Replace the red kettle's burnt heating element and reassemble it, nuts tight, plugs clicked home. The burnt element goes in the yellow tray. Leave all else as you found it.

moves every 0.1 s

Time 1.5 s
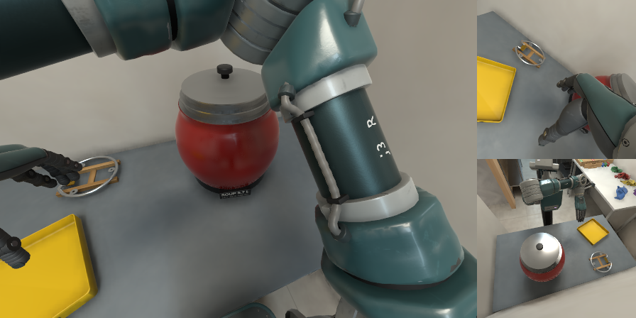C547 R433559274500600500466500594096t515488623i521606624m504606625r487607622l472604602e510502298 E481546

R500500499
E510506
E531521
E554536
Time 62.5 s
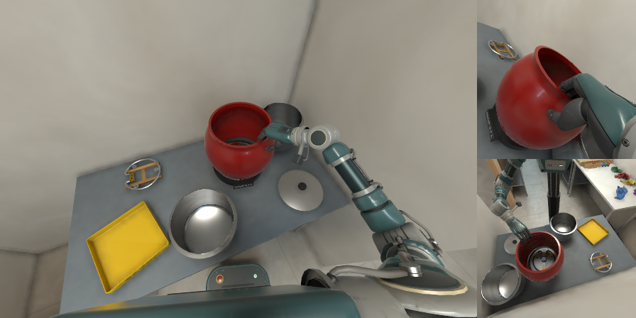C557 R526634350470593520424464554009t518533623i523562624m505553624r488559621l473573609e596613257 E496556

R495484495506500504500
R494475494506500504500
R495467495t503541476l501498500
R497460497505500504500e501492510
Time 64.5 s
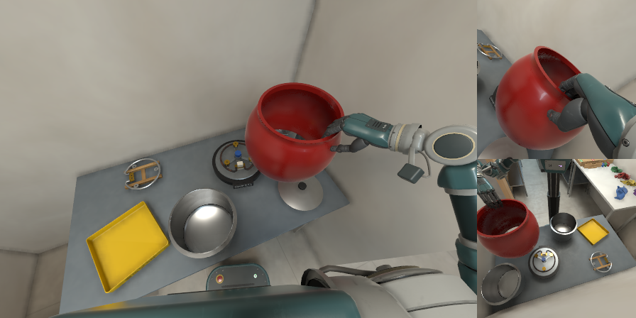C557 R566598323474592528435461566009t517533623i523561624m505553624r488559621l474573609e611602223 E496556

R540520474504505503500e472522467
R536528476504505503500l501500500e471522469
R532533478504505503500e471520473
R527538480504504503500e472519477
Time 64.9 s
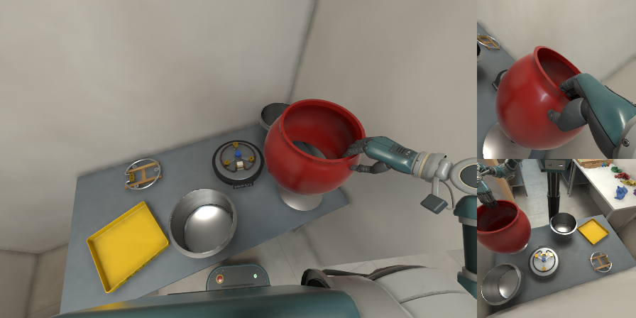C557 R584611313476592530441461570010t517533623i523561624m505553624r489559621l475574609e602609210 E496556

R522542484504503503500e473518482
R515542488504502503500e475517488
R508539492e479515493
R503531495e483512496
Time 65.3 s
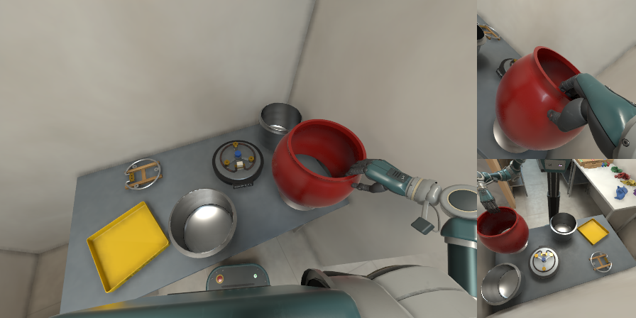C557 R591629308477592530443462573010t517533623i523562624m505553624r489559621l475574609e593614204 E496556

R500523497e486510499
R499512498e490508501
Rt501541477m500492496l499500500e493506501
R499497498505501502500e494504501
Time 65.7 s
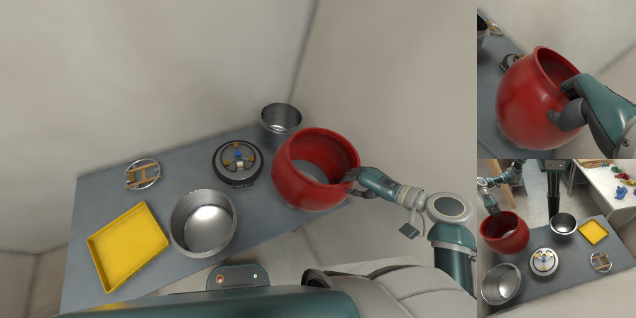C557 R592637308477592530443462573010t517533623i523561624m505553624r488559621l474574609e591616203 E496556

R499495498e495504502
Re495504502
R499495499505500502500e496504503
Re496504503
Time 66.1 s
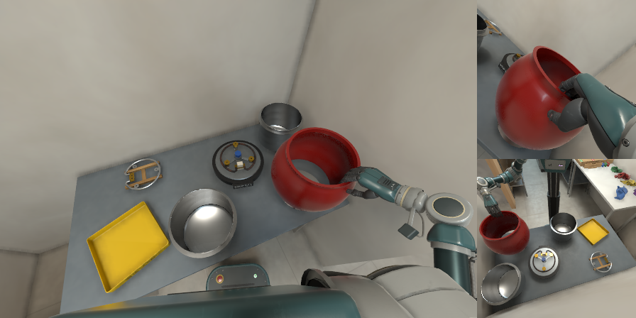C557 R592637308477592531443462573010t516533623i523561624m505553624r488559621l474575609e591616203 E496556

R499499498e495505503
R499507498e493506502
R500515497e491507503
R500518497e490508504
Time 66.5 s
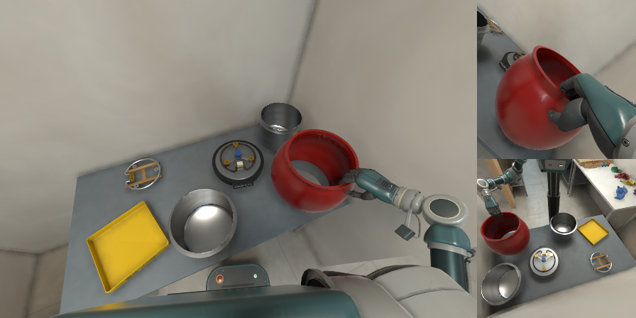C557 R592641308477592531443462573010t516533623i523561624m505553624r488560621l474575609e590617203 E496556

R500519498504500502500e490508504
R500519498e491508505
R500517498504500502500t502540478m500493497l501498500e492508505
R500513498e493507505
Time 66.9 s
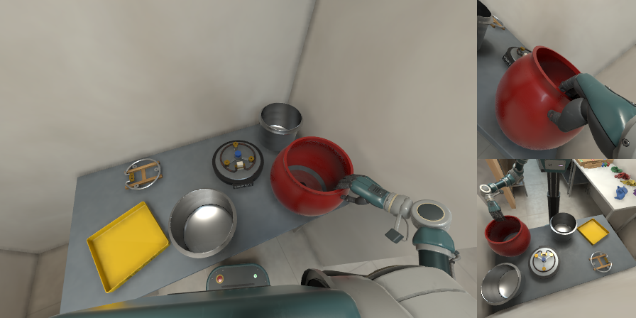C557 R593650307478593530443463573010t516532623i523561624m504553624r488560621l474575609e587619203 E496556

R499510498504500503500e493506505
R499508498e493506504
R498505498e494506504
Re495504503
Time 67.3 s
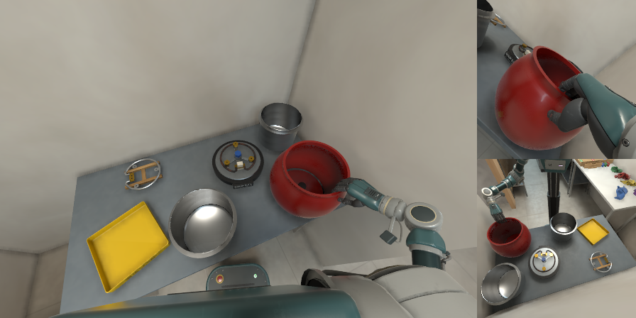C557 R593655307477593529443463573010t516532623i523561624m504553625r488560621l474574609e586620204 E496556

Re496503503
Re496503502
Re497504502
Re497504502
Re496504502
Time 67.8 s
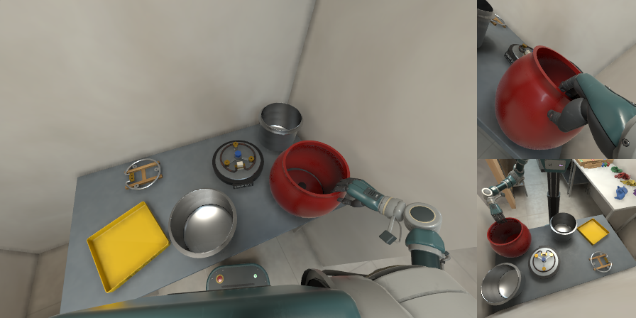C557 R593656307477593529443463573010t516533623i523561624m504553625r488560621l474574609e586620204 E496556

R499500498500500499500t500522492i498489497m500496499r500496499l500499500e496504502
Rt500499500i500499500m500499500r500499500l500501500e496504502
Ri500501500m500501500r500501500
Rt499499500i501501500m500502500r500502500l500502500
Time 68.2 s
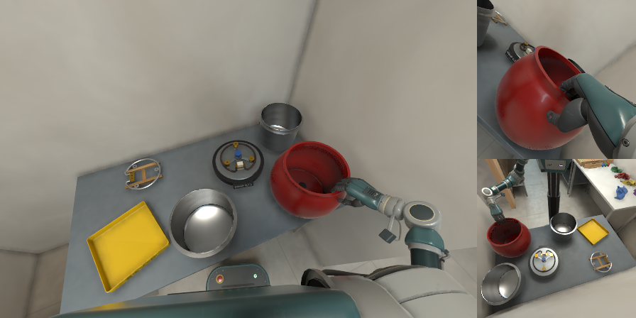C557 R593655308479594528443465574014t517530623i522564624m504555625r488561622l474575609e586620205 E496556

R499500498t499499500i501501500r500503500l500503500
Rt499498500i501501500m500502500r500503500l501503500
Rt499492500i500509500m500513499r500509499l500507500
Rt498485500i500518500m500516499r500509500l499513500
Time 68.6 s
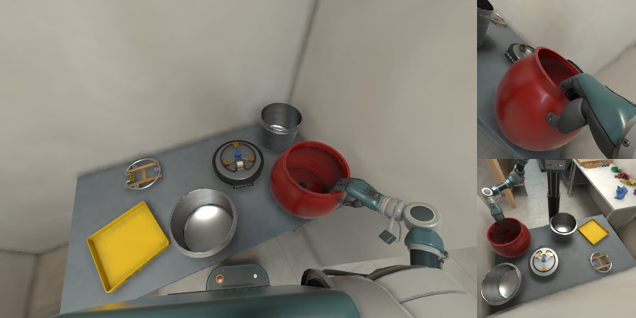C557 R593655308478593529443463573027t516525623i523571625m504563625r488568621l474582609e585621205 E496556

Rt498484501i498522500m500519500r500512500l499514498
Rt499491501i498511501m500514501r499511500l499508499
Ri499500501
Ri500495500l500498501
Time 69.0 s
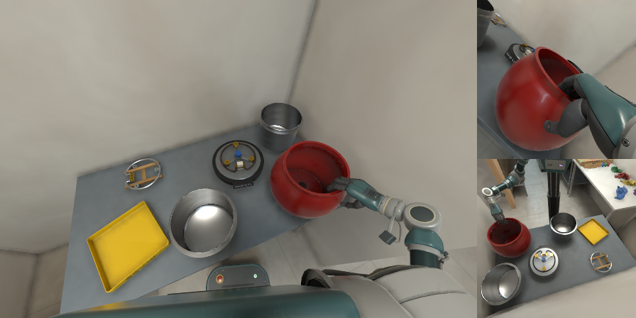C557 R593656308478593529443463573054t515513624i521584626m504580625r488580621l473592608e585621205 E496556

R499494500i500495500l500497501
R499485500l500497501
R499473500l500496500
R499463499l499499500
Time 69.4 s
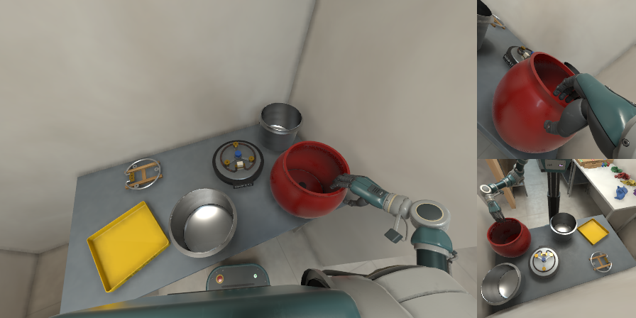C557 R593648308478593529443463573053t515513624i521581626m504580626r487580621l473587609e587620205 E496556

R499461499l500497500
R499467500l500497500
R499479500l500497500
R498490500l500498500
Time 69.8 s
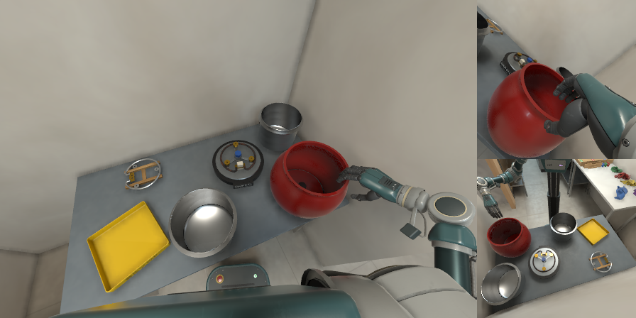C557 R593637307478593529443463573053t515513624i521581626m504580626r487580621l472584609e591617204 E496556

hold
hold
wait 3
R499500501
hold
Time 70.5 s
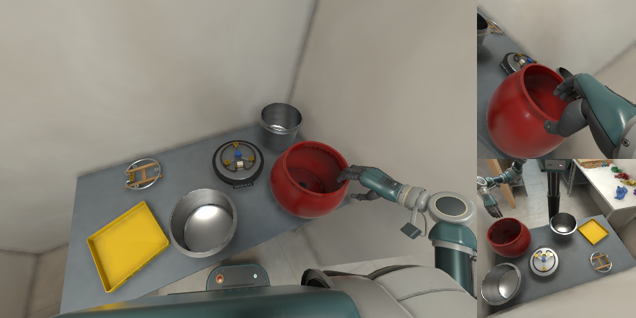C557 R593637308478593529443463573053t515513624i521581626m504580626r487580621l472583609e591617204 E496556

hold
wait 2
B501500505
B501500514
B502501525
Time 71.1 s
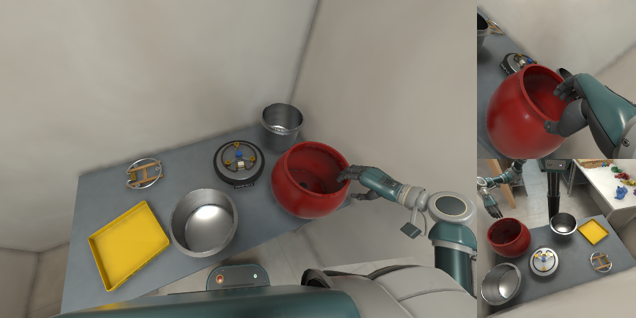C557 R593636308478593529443463573053t515513624i521581626m504580626r487580621l472583609e591617205 E496556

R499500501 B502501535
B503502544
B504502553
B505503561
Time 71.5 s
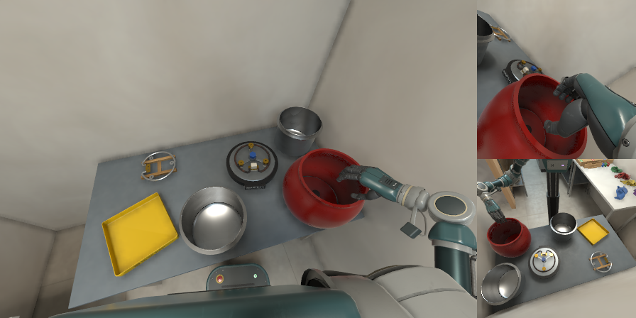C557 R593637308478593529443463573053t515513624i521580626m504580626r487580621l472583609e591617205 E496556

B505503569
B505503575
B505503579
B506504582
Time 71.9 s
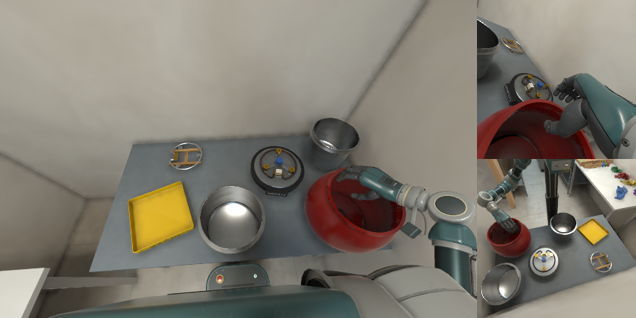C557 R593637308478593529443463573053t515513624i521581626m504580626r487580621l472583609e591617205 E496556

B506504585
B506504586
B506504586
B506504584
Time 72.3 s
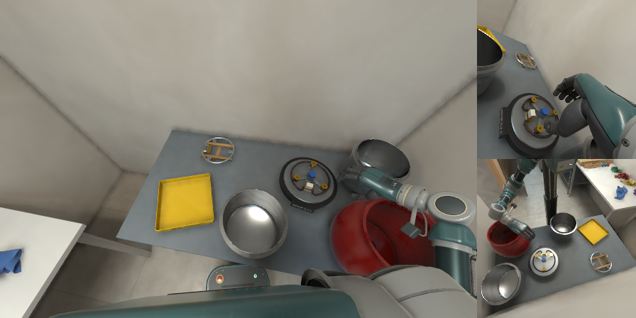C557 R593637308478593529443463573053t515513624i521581626m504580626r487580621l472583609e591616204 E496556

B505503582
B505503578
B505503572
B505503566
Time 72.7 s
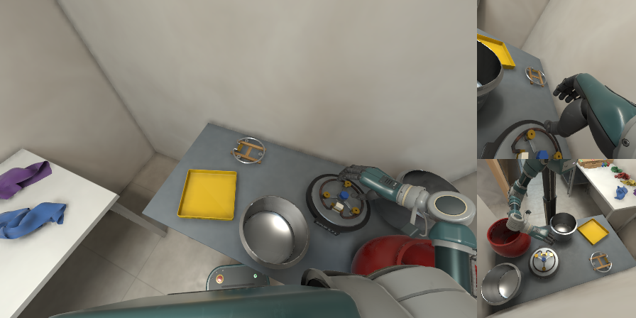C557 R593637308478593529443463573053t515513624i521581626m504580626r487580621l472583609e591616205 E496556

B504503558
B504502551
B503502541
B502501532
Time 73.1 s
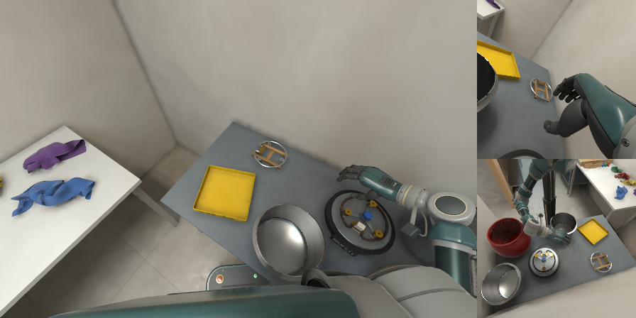C557 R593637308478593529443463573053t515513624i521581626m504580626r487580621l472583609e591616204 E496556

B501501522
B501500511
hold
hold
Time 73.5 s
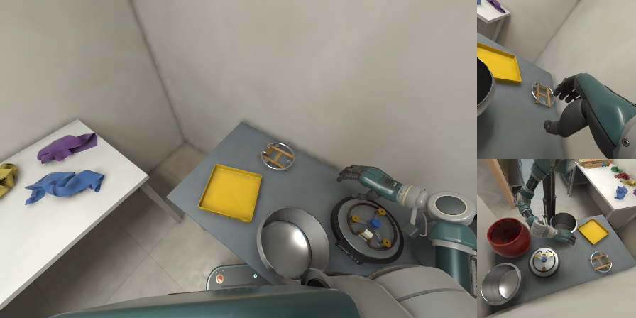C557 R593637308478593529443463573053t515513624i521581626m504580626r487580621l472583609e591616204 E496556

hold
hold
hold
R499500500
R499505500e501505501
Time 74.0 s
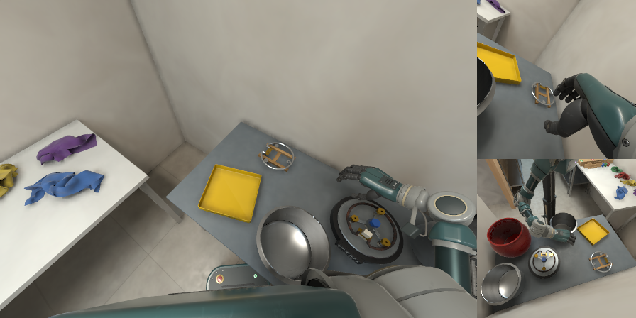C557 R593637308478593529443463573053t515513624i521581626m504580626r487580621l472583609e591617205 E496556

R499513500e501513501
R499521500e500521501
R499526500e499524501
R499527499e499524500
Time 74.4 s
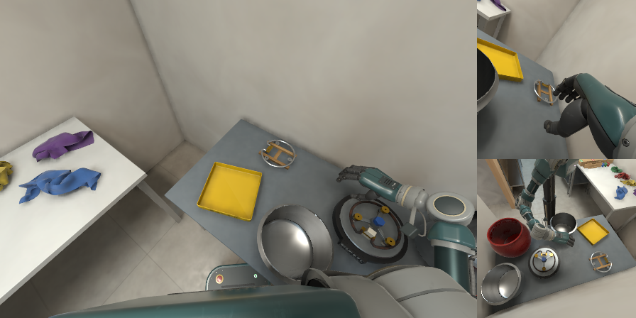C557 R593638308478593529443463573053t515513624i521581626m504580626r487580621l472583609e591617205 E496556

R499525499e500523500
R499523499e500523501
R499521500e501522501
R499518500e502521501
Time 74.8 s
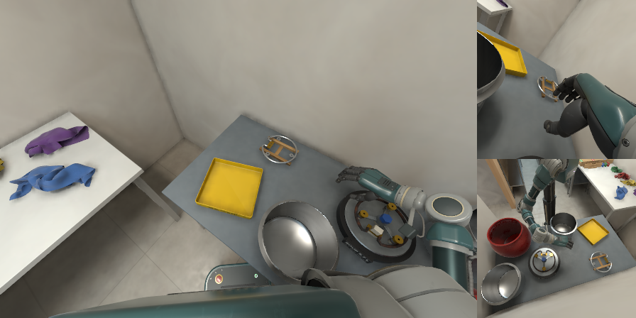C557 R593638308478593529443463573053t515513624i521581626m504580626r487580621l472583609e591617205 E496556

R499511500e503517501
hold
hold
hold
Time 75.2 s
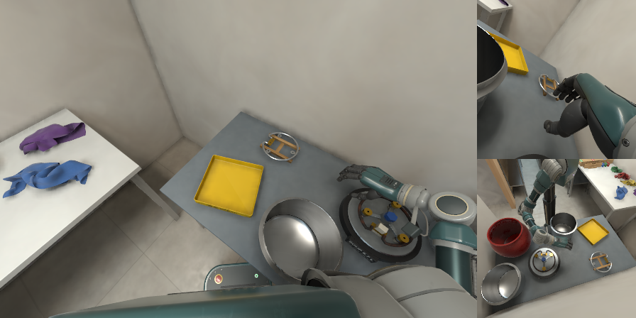C557 R593636308478593529443463573053t515513624i521581626m504580626r487580621l472583609e591616205 E496556

hold
hold
Ri500501500
Rt500495501i500507501m500504500r500496499l500499500
Rt500486501i501516501m501512501r501479490l502485499
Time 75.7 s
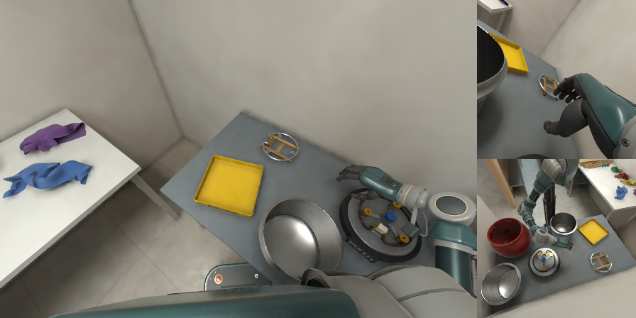C557 R593636308478593529443463573059t515510625i521585626m504583626r487577620l473582609e591617205 E496556

Rt500479500i502518500m502520501r502465471l505466487
Rt501481498i502514498m502521499r502468455l507458462
Ri502509498r502483459l504473457
Rl501493469
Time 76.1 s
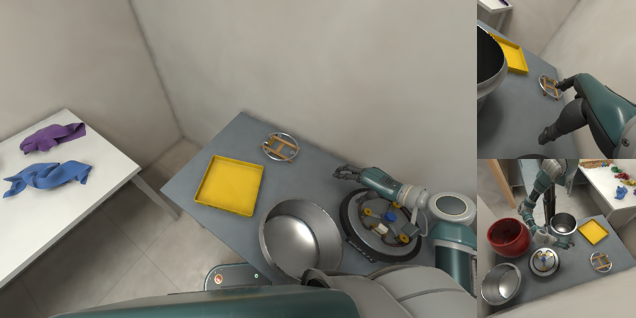C557 R593636308478593529443463573096t515489623i524602626m506605625r490540572l479537569e591617205 E496556

Rl500501486
Rt500499500i500503499r500500498
Rr500500498l500501497 E493500
Rl500500498 E471500
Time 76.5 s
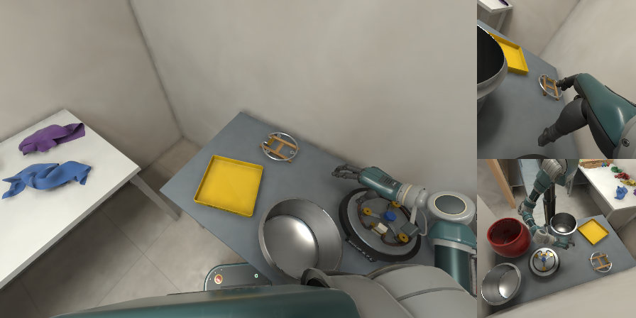C557 R592636309477593529442463573096t515487623i524605624m506606625r490540567l478539560e591617206 E495556

E438500
E404500
E380500
E372500
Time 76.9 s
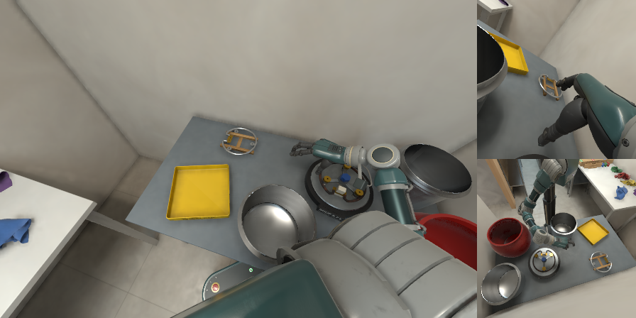C557 R556636337468593519419463546096t515488623i524606624m506606625r490540566l478539559e593617240 E474556

E383500
R499500499 E411500
hold
hold
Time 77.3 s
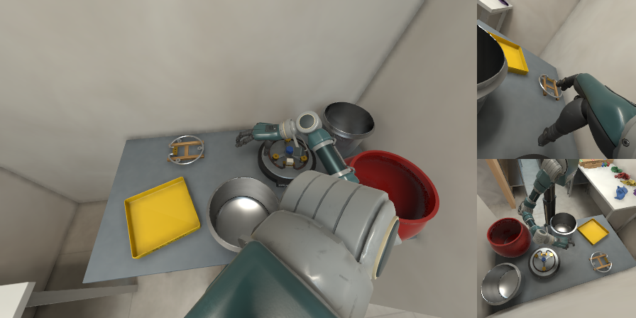C557 R514637348464593506408463514096t515488623i524606624m506606625r490540566l478539559e583617272 E453556

hold
hold
hold
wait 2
Re505495502
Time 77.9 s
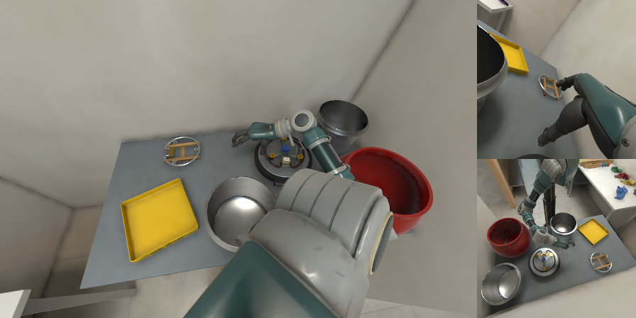C557 R512637349464593506408463513096t515488623i524606624m506606625r490540566l478539559e582617273 E452556

Re516484505
Re525473508
Re527468510
Re525467511
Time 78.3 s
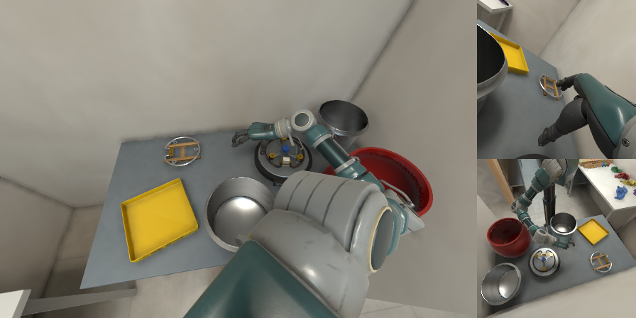C557 R512637349464593506408463513096t515488623i524606624m506606625r490540566l478539559e590607276 E452556

Re522467512
Re515475510
hold
hold
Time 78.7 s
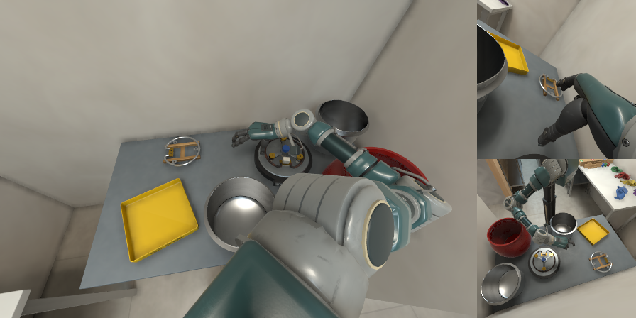C557 R512636348464593505408463513096t515488623i524606624m506606625r490540566l478539559e597597279 E452556

hold
R503500507500508499500t500506501i500496501m500495500
R509500515499517498500t500511501i500491501m500490500
R515501526498528497500t500515501i500488500m500487500
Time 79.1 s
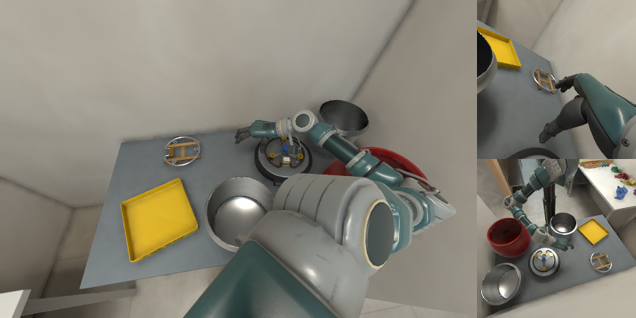C557 R514636353466594510410465527089t515495624i524598626m506599625r490540566l478539559e598597278 E452556

R519502533498535495500i500488500m500487500e504496494
R521503536498539495500i500489500m500488501e497507493
R521502535497540496500i500487500m500488500e488520493
R521502533497542496500t499501498i500488500m500488500e476535494
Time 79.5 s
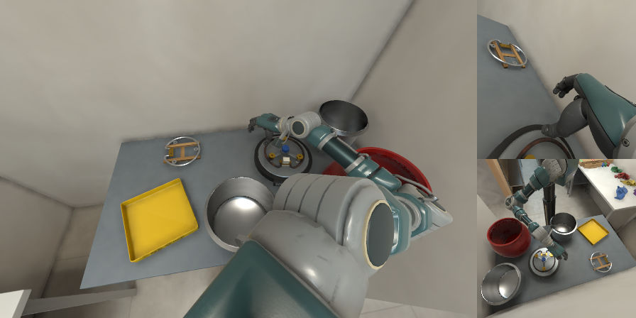C557 R523638368480596520436472571063t515504625i524582625m506582625r490540566l478539559e597599275 E452556

R522503532496545496500t499507500i500489500m500489500e465546498
R524504529495547497500t500512500i500495500m500495500e456548504
R524505526495547498500t500511500i500496500m500496500
R524505522495547498500t500506500i500499500m500499500
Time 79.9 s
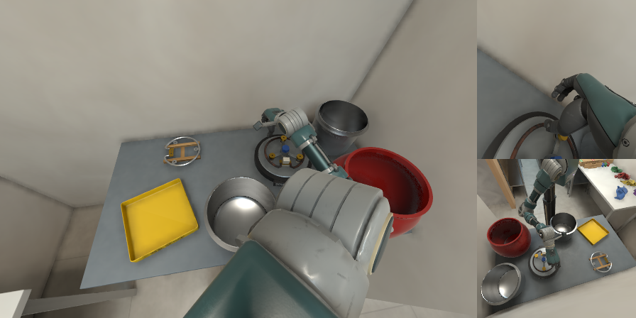C557 R534640379497598520491480598043t515516625i524574625m506574625r490540566l478539559e581617276 E452556

R523506518494547499500t501512498i499491499m500491498r500500499l501501499
R523505513494546500500t500502500i500499500m500499500r501500500l501500500
R523505509494546501500t500501500i500502500m500502500r500500501e459513529
R524503504495547502500m500504501r500500501l500500501e463508529
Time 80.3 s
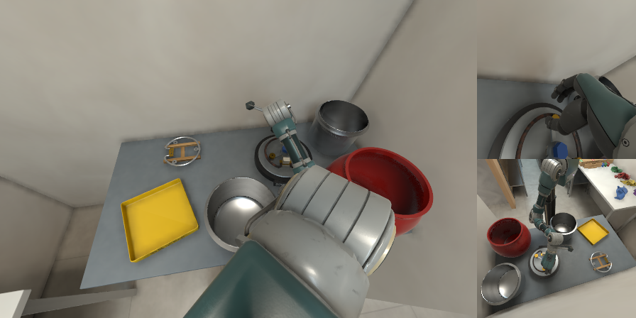C557 R544642384505599511552488585038t515520624i523573625m506573625r490540566l479539559e563625285 E452556

R524502500495547503500i500502500e464504529
R524501495495546504500e466501527
R523500491496546505500e469498526
R521505489497541504500
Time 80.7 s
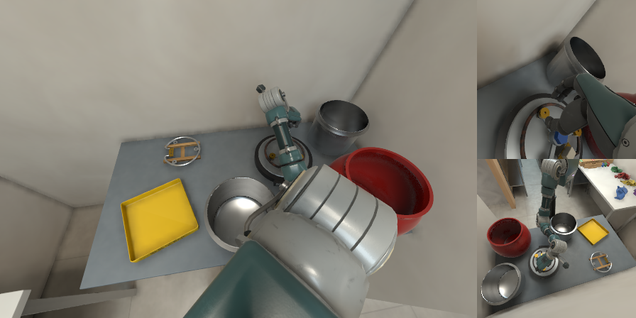C557 R554643383503600503593496537039t515520624i523574625m506573625r490540567l479539560e550626295 E452556

R517512490497534503500
R511519493498522502500
R505521496499511501500
R501516497
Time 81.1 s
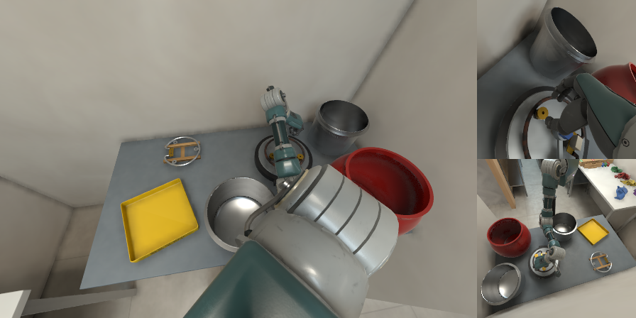C557 R558650380501600500599499511039t515520624i523574625m506573625r490540567l479539560e544626298 E452556

hold
R500500498500500500500
hold
R500499499
hold
Re505497502
